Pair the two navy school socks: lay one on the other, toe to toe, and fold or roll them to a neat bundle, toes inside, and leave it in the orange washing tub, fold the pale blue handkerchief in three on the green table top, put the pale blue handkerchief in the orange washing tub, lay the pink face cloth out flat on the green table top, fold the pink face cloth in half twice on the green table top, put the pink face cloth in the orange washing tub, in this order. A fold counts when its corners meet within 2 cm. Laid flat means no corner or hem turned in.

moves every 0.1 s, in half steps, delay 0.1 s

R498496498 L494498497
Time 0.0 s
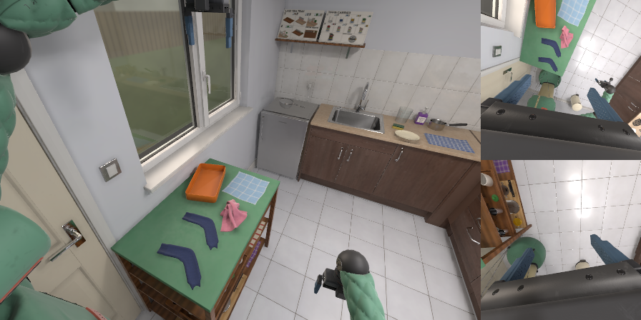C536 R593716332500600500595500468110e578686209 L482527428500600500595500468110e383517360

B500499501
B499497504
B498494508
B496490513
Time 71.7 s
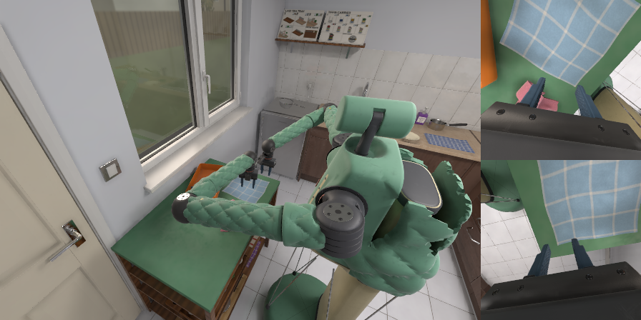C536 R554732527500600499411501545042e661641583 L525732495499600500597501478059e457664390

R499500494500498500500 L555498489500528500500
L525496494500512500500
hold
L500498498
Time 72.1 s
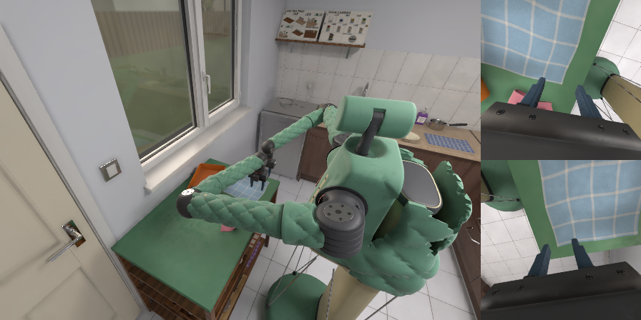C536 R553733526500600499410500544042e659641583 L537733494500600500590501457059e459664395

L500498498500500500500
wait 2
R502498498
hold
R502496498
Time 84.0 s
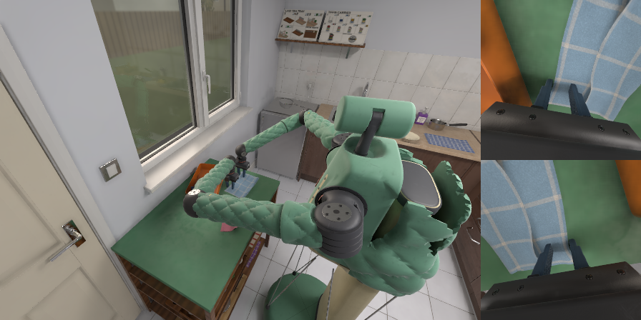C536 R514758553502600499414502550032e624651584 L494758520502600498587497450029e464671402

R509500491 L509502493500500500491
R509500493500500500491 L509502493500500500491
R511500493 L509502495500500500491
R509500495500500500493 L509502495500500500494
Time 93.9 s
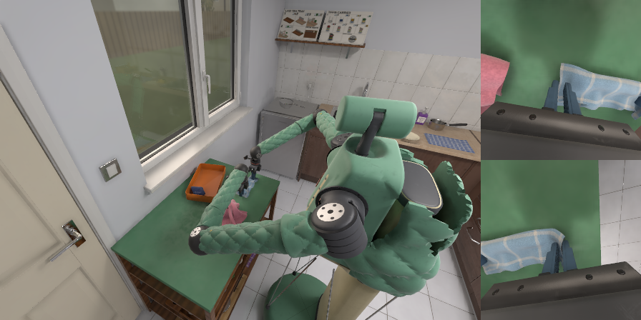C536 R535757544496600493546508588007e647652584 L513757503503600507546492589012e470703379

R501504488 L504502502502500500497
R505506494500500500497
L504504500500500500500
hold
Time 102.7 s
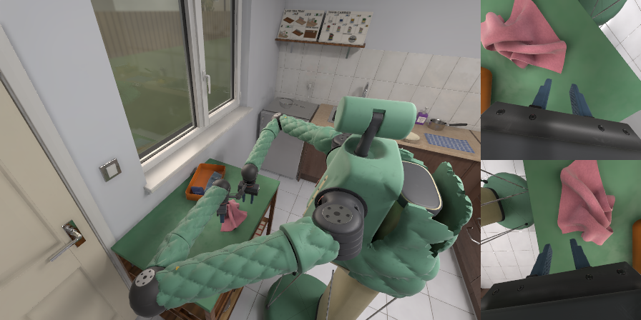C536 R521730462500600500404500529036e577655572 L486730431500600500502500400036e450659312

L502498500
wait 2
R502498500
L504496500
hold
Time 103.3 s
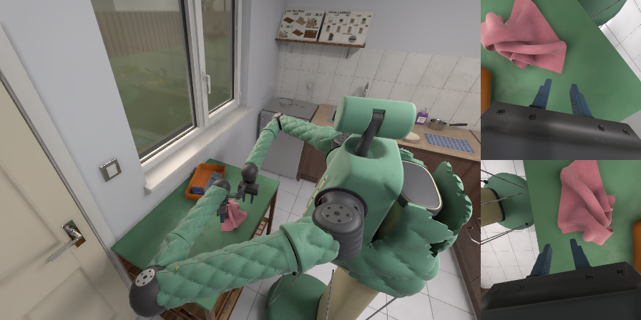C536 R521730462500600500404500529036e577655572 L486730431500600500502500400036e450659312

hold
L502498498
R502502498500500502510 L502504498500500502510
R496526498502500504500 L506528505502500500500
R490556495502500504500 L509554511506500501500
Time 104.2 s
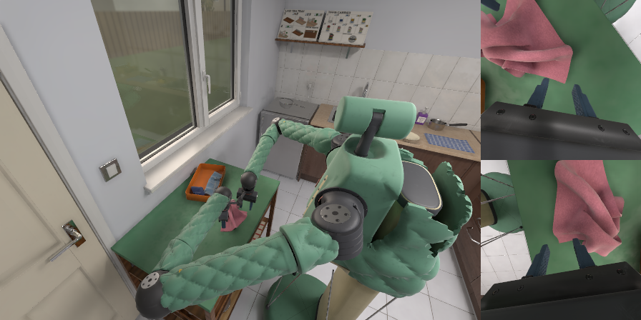C536 R518746461496600501404496529046e576663570 L488745434500600504502504400046e452668313

R498548496 L504548502
R500534498500500502500 L502532502502500500500
R502518500 L502516500
hold
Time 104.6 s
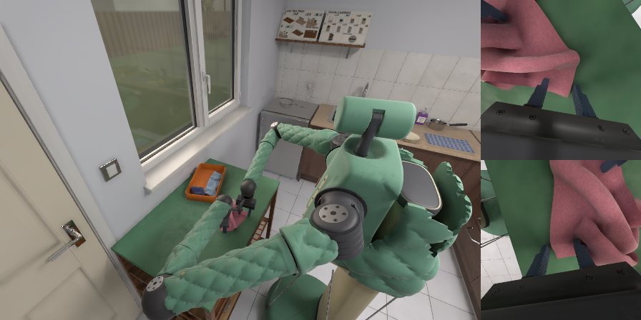C536 R517757461494600502404493529046e576670567 L489756435500600507502507400046e454674314

L502500498
hold
R502502500500500500491 L502500500500500500491
R500502500 L502500502
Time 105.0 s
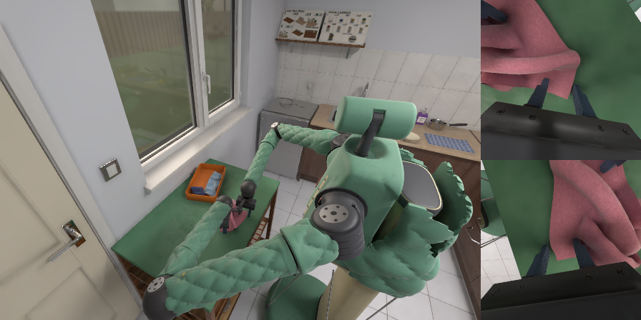C536 R517757461493600502404493529046e576670567 L489757435500600507502507400046e454675314

R496502502 L502500504
R494500501500500500491 L501500506500500500491
R492500501 L501500508e496498516
R496502502500500500491 L501500506500500500491
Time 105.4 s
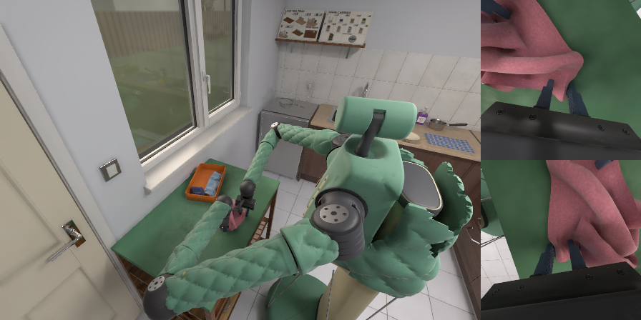C536 R516757461493600502404493529027e576670567 L489757436500600507502507400027e454675315

R494502501 L501500508
R496502502500500500491 L501500506500500500492
R494502501 L501500508
R496502502500500500495 L501500506500500500495
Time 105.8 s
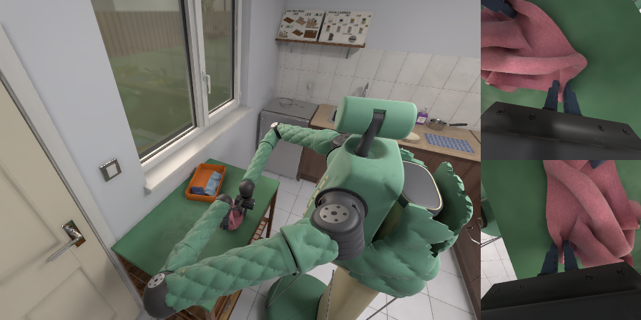C536 R514757461493600502404493529012e575669567 L489757438500600507502507400011e453674316

R492502501 L501500508
R492502503500500500497 L501500508500500500497
R492502503 L501502510
R491502505 L501500508
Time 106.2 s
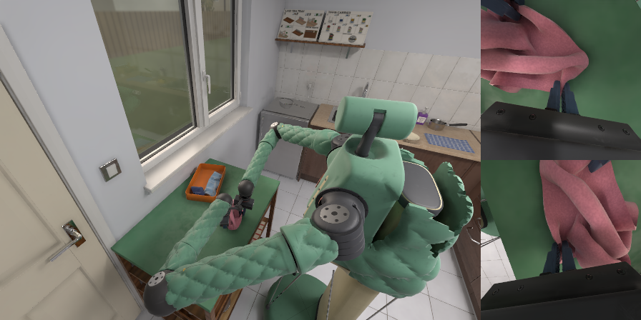C536 R513757461493600501404493528006e575669567 L489757439500600507502507400005e453675318

R491502505 L503500508
R494502503500500500497 L503502506500500500497
hold
L502500502
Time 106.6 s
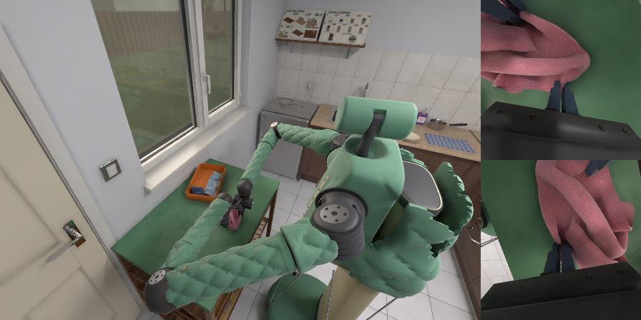C536 R512757462494600501404494529005e575669567 L489757440500600507502507400005e453675319

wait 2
R500470500500500496505 L502468502496496500505
R498436498499502492500 L500434504490490501500
R490404497497504492500e483446506 L490402501490478501500
R482390498497506494500 L480388496492464499505
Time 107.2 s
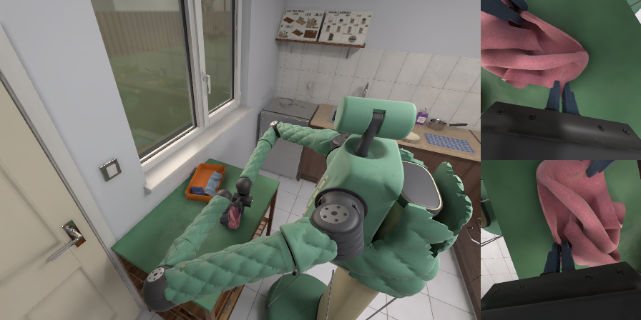C536 R512751462497600501404496529005e574666568 L488751441500600504505504400006e452672321

R472380501498508496500 L471382491496454498500
R464382500500510498500 L465384490498446500500e489448487
R454380501500512498500 L453382487498442500500
R445386505500510498500e469440491 L445386486500442500500
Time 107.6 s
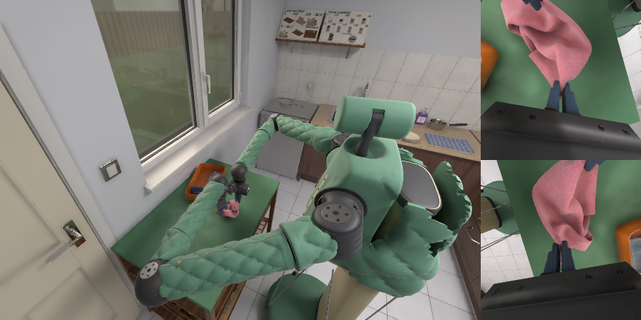C536 R506727462499600499406500535005e570653569 L482727440500600500536501407007e449661319

R433398507500510500500e465444486 L433398485500450500500
R421406508500508500500 L421404484500456500500
R413414507500508500500 L411414483500462500500
R407420509500506500500 L405422481500464500500
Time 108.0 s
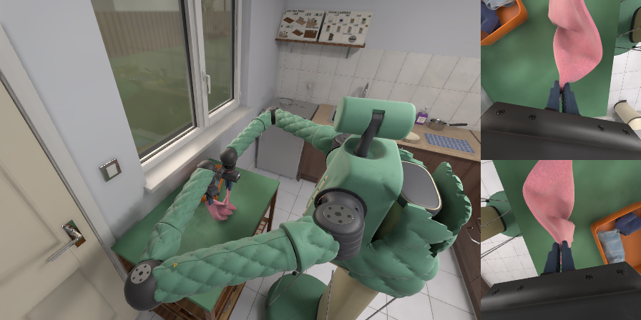C536 R492706464500600499409500541005e564641567 L468705437500600500568500427007e449651312

R400428510500506500500 L398430480500464500500e502466484
R399440510502506502500 L396438480500466500500e501470488
R393458509502506502500 L392456477500474502500e501480490
R386476513 L386476477500484502500e501492494
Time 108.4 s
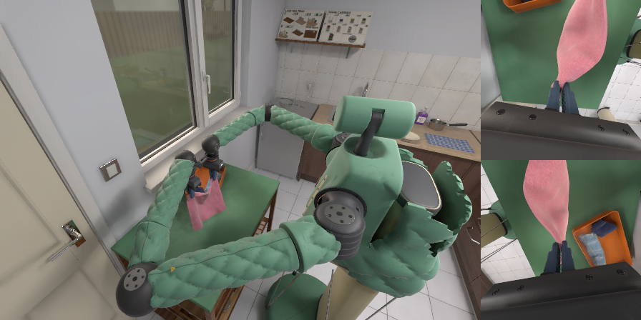C536 R473692466501600499411501545005e554633560 L449692433501600500583500445006e449643307

R384496513 L384496476e500500502
R388510513 L386508479e497502512
R398518512 L398516480
R408518513 L409514483500500502500
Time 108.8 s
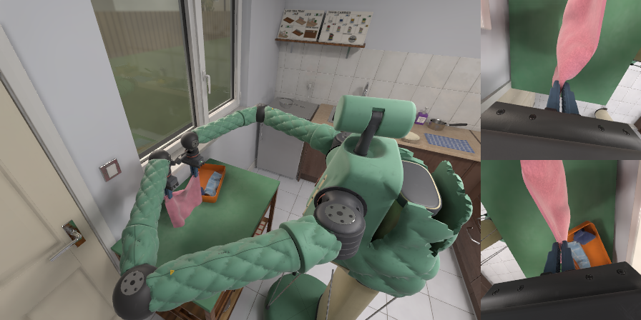C536 R446689468501600500411501546005e542632551 L421689428501600500589500453006e450641304

R429510509 L429508487
R449508507e466510462 L447506491
R471504505e477506474 L470502495
L492498499e496504518
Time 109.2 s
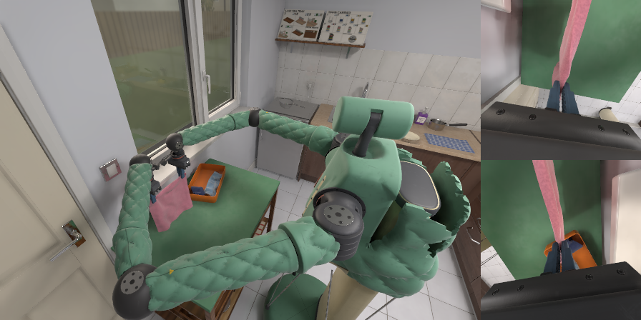C536 R429692470501600500411501546005e534634542 L404692424501600500589500454006e449642306

Re489510487 Le496500516
hold
hold
hold
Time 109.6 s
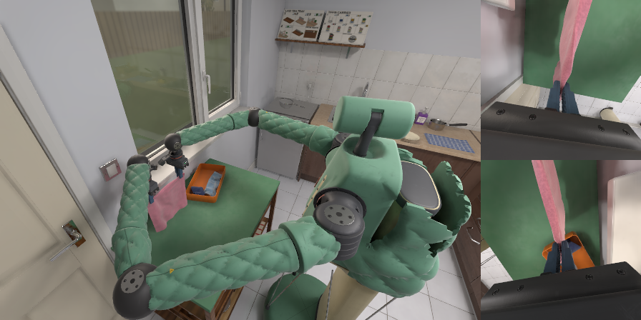C536 R427693470500600500411500546005e533634542 L403692424500600500589500454006e449642306

hold
hold
hold
hold
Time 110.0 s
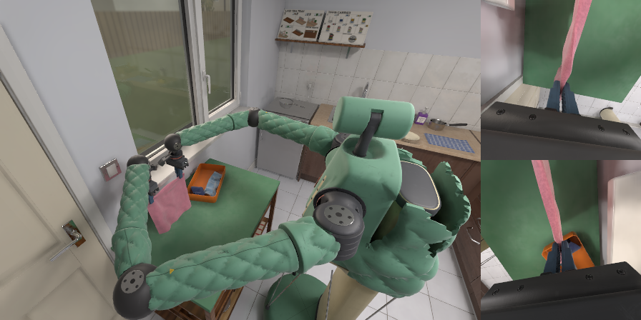C536 R427693470500600500411500546005e533633542 L403692424500600500589500454006e449642306

hold
hold
hold
hold
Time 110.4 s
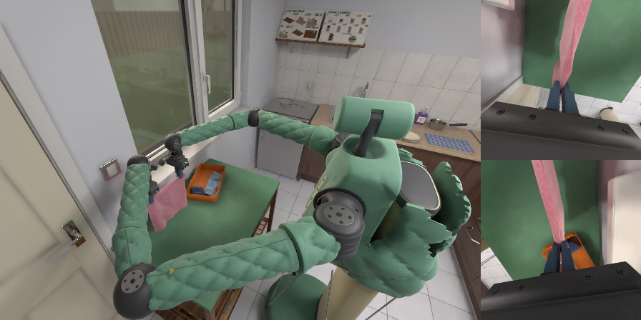C536 R427693470500600500411500546005e533633542 L403692424500600500589500454006e449642306

hold
R519526492 L519526494
R538554482 L538554486
R557570472503500506500 L557570476503500506500
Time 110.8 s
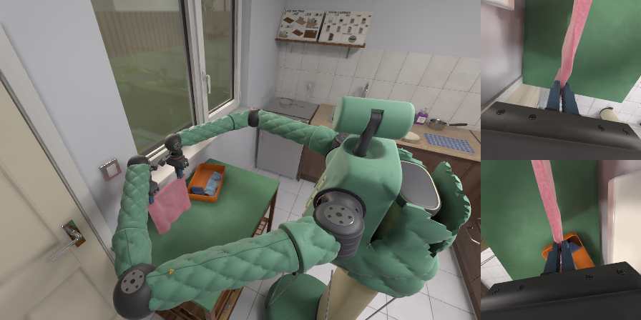C536 R428694470500600500411500546005e533634542 L404694424500600500589500454006e450643305

R568562467507500515500e519532516 L567562469507500515500e519530450
R576560461508500517500e519530516 L576560461508500517500e524526442
R578560460507500515500e515534512 L578558462509500515500
R576564461507500515500 L576564463509500513500
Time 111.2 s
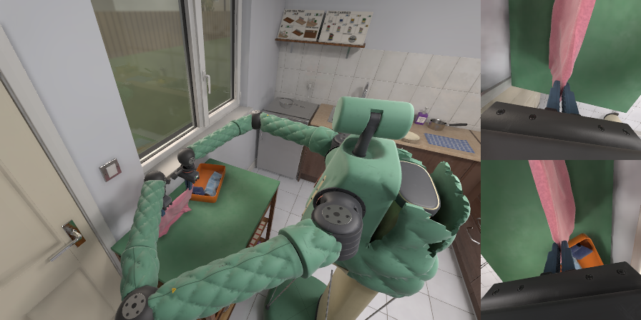C536 R441709463492600504412490546005e538641547 L417709417491600504588510454006e454648293

R572568465509500515500 L574568465509500515500
R572570465509502515500 L570570465509500515500
R572568463507500515500 L572568465507500515500
R572562465507500515500e503540494 L572564465507500513500
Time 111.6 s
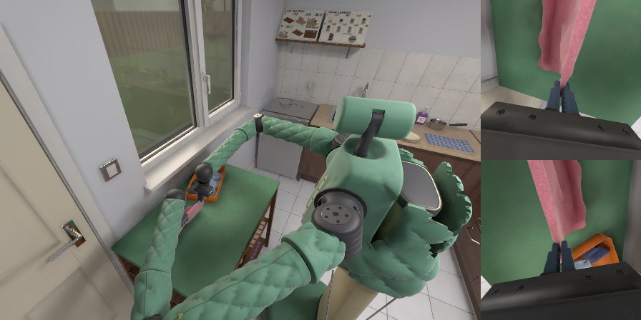C536 R455721456482598509413480546005e541648549 L430721410482598510587521455006e461655279

R576564463507500513500e499542490 L576564463507500513500
R576562461507500513500e497544488 L576564461507500513505
R576564461507500513500 L578562462507502513500
R578558462507500513500 L578556460507502513500
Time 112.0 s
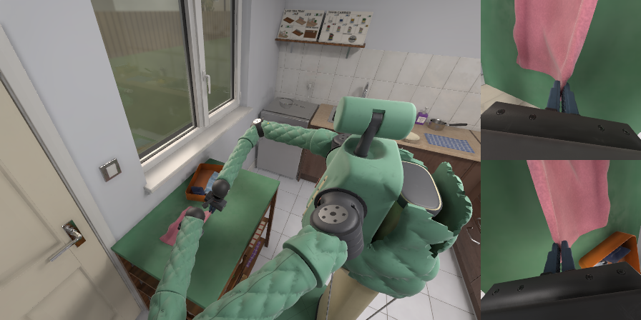C536 R472737446471595515416468544005e542656548 L447738402471595515584532456005e468661270

R580554460507500511500 L580552460505500511500e529522467
R578544460505500509500 L578544462503500508500
R574536463503500506500 L574536465503500506500
R559526472502500504500e496534481 L559526472504500504500
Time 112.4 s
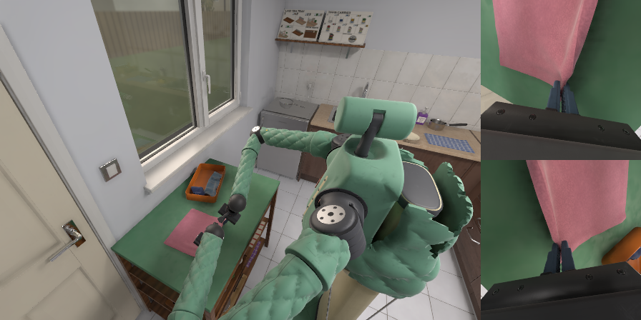C536 R488749438464591519419459543005e542667544 L463749393464591519581541457005e475665262

R544516478502500502500e493522485 L544518478502500504500
R523508488e495510491 L523508490
R510502497 L510502497
hold
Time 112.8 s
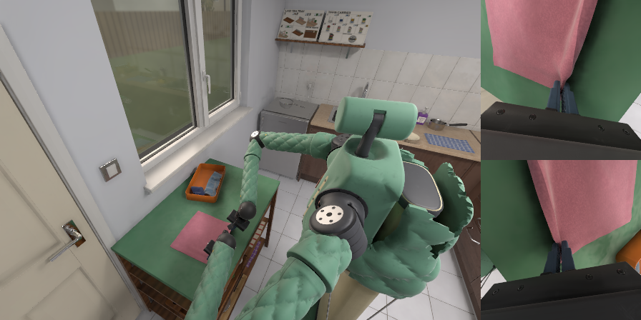C536 R497754433462590520420457542005e541673541 L473754388462590520580543458005e479668258

R502498502500500502500
hold
R502496500
hold
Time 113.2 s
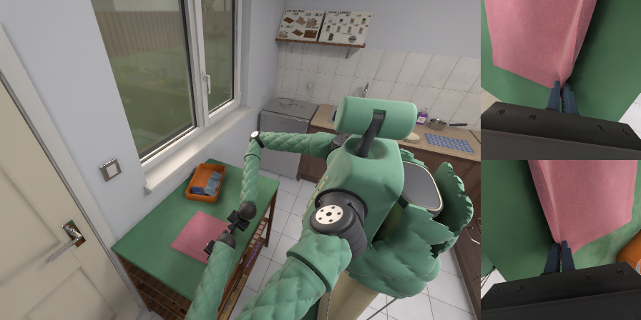C536 R497754433462590520420457542005e541673541 L473754388462590520580543458005e479668258

hold
hold
R502498502 L502496502
hold
hold
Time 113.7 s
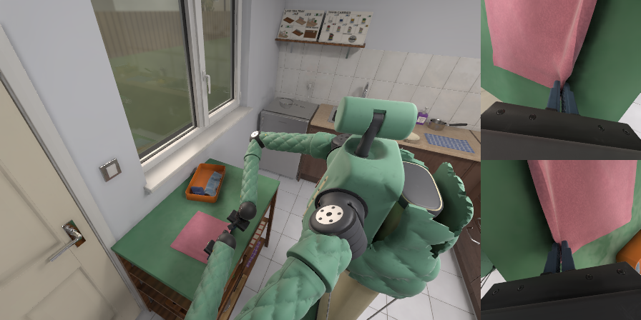C536 R497754433462590520420457542005e541673541 L473753388462590520580543458005e479668258

hold
R504496500500500500539 L504498500500500500539
hold
R502498502
hold
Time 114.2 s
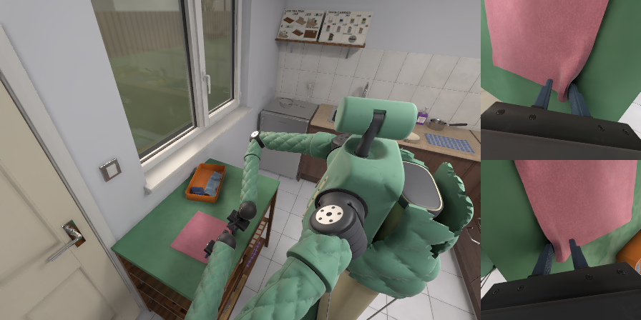C536 R497753433462590520420457542043e541673542 L473754388462590520580543458043e479668258

hold
hold
R515490493 L513490495
R534476483 L534476483
R538454482497500494500 L538454482496500496500
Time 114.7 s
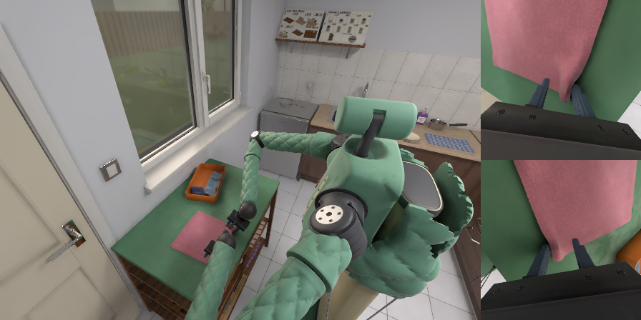C536 R498753433462590520420457542044e541673541 L473753388462590520580543458044e480668257

R521428492492500483500e500464516 L521428490492500483500
R499418508485500470500e509446531 L496418504485500470500
R484422517478500460500 L481420510478500460500
R480432520476500457500 L477430512476500457500
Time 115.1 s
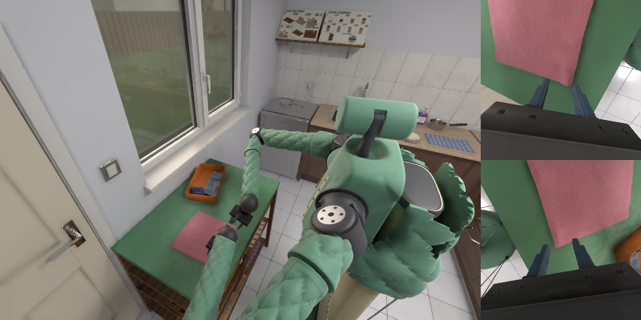C536 R502740431472595515416468544044e542667544 L477741385472595515584532456044e479661256

R482440516480500462500 L481438510480500462500e462466540
R489456509487500473500 L489454507487500473500e473478531
R498476504493500487500 L496474502493500487500
hold
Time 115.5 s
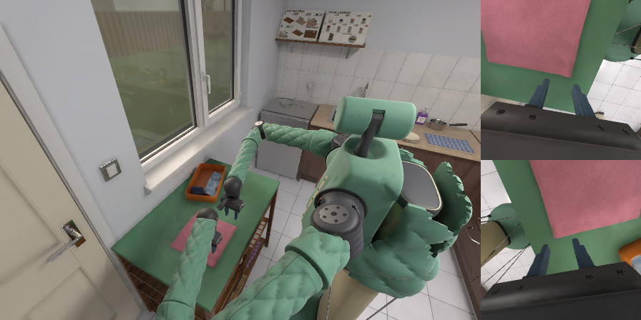C536 R498729434497600502412496547044e545660550 L473729387496600502588504453044e472654262

hold
hold
hold
hold
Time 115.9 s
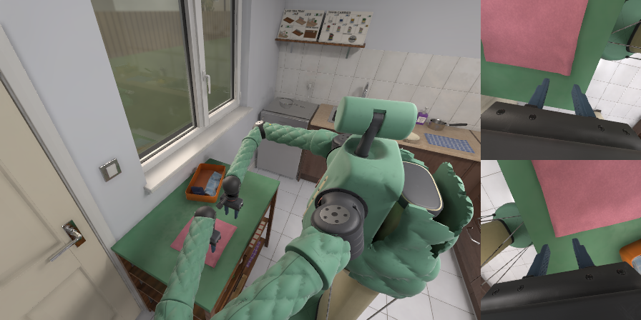C536 R498728434500600500412500547044e545659550 L473728387500600500588500453044e472654263

R502500502 L502496504
hold
hold
L502498500
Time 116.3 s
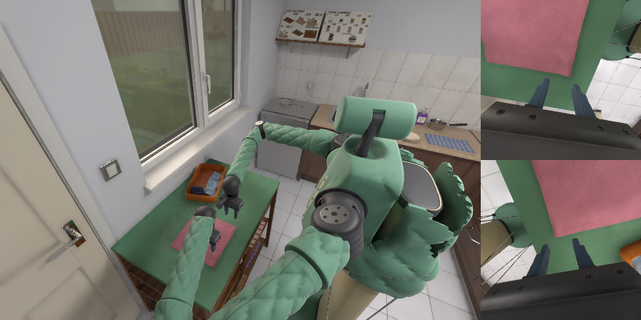C536 R498728434500600500412500547044e546660550 L473728388500600500588500453044e471654263

hold
R504502500 L504502500
R506530501502498502500 L510528501502498502500
R508560499502498504500 L516560500502496504500
R512580497501496506500 L518580498503496506500
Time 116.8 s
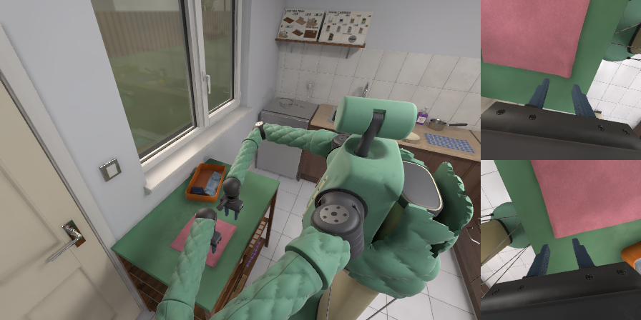C536 R498733434499600501411499546044e546661550 L474732387499600501589502454044e472656263

R512586499503496508500e505544490 L518586498503496506500
R512584499503496506500e503542488 L518584498503496506500e503536510
R508568499502498504500e503536488 L514570499e501528512
R506552499 L510552501
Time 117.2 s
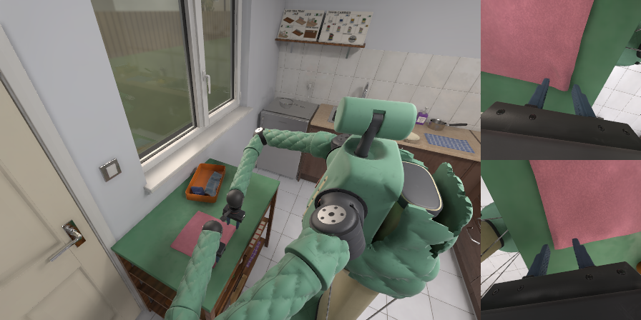C536 R500749434495600502410495544044e547670548 L477749387495600502590506457044e473664264

R504538500500500502500 L508538501500500502500
R504520500 L504518500
L502504500
hold
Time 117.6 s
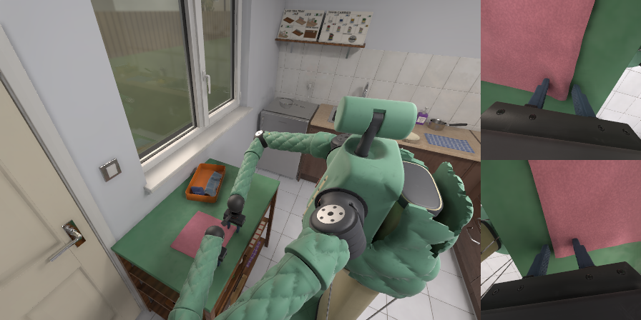C536 R500757434494600503410493543044e548675547 L478757387494600503590507457044e474667265

hold
R500502502500500500491 L498500502500500500491
R498502504 L496500502
R496502504 L494500503
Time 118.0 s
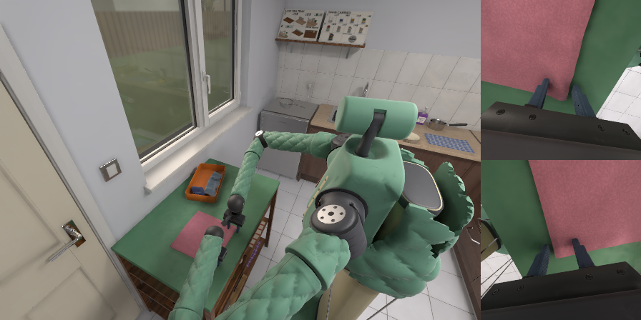C536 R500757434494600503410494543044e548675547 L478757387494600503590506457044e473667265

R496502504500500500491 L494498503500500500491
R493502505 L493498505
R496500504500500500491 L496498504500500500491
R493502505 L496500504
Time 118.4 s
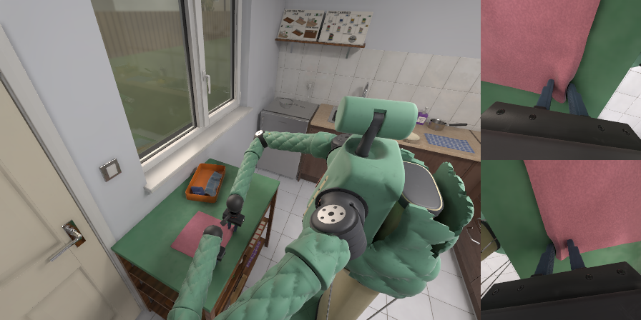C536 R499757435494600503410493543019e548675547 L476757388494600503590507457020e473667265

R498502504500500500492 L498500502500500500492
R496502504 L496500504
R498502502500500500496 L496500504500500500495
R496502504 L494500503
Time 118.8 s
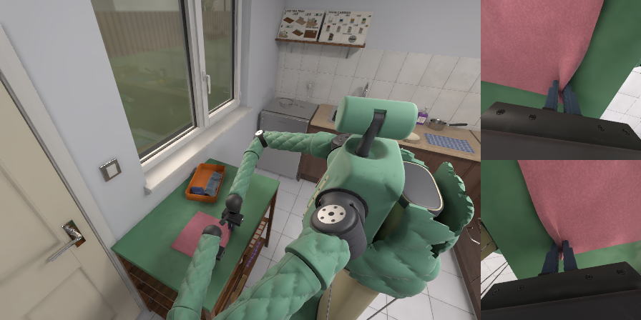C536 R498757435494600503410493543010e548674547 L475757388494600503590507457011e473667266

R495502506498500500497 L494500503500500500497
R493502505 L493500505
R493504505500500500500 L493500505
R493504505
